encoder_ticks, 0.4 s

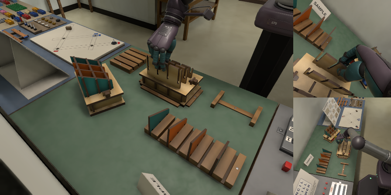R joints -3 60 -56 95 -77 -56 79, 566 -260 912, 1 -3 -100, 100 3 1, 1, tips 14 39 124, 23 56 125, 6 55 125, -10 43 56, -22 42 51. Torso joints 712. Base. Camera 1015 41 1277, -55 -47 -69, -63 78 -2
2018,2733,1407,3125,1173,1415,2943,1,14,39,124,23,56,125,6,55,125,-10,43,56,-22,42,51,712,0,0,2048

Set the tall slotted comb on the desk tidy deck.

2025,2728,1422,3154,1230,1413,2878,4,14,37,124,24,58,125,6,57,125,-11,43,56,-22,42,51,712,0,0,2048
